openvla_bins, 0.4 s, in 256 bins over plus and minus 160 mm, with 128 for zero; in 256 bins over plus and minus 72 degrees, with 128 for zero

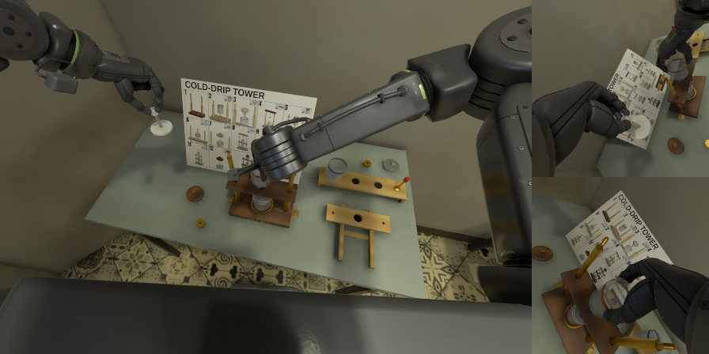R -12 -23 535, -1 52 85, -22 -83 50, 48, tips 13 9 105, 20 69 105, 5 69 105, -9 36 47, -18 35 43. L -226 -138 432, 0 52 85, -74 58 -36, 5, tips 13 -30 104, 20 -47 105, 5 -48 105, -9 -36 47, -18 -35 43. Base. Head 3 59. Camera 680, 0 -52 -85

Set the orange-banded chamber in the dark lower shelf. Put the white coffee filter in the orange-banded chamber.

128 131 131 128 128 128 105 128 128 128 128 128 128 128 128 128 128 128 128 128 128 128 128 128 128 128 128 128 0 128 128 128 128 128 128 128 128 128 128 128 128 128 128 128 128 128 128 128 128
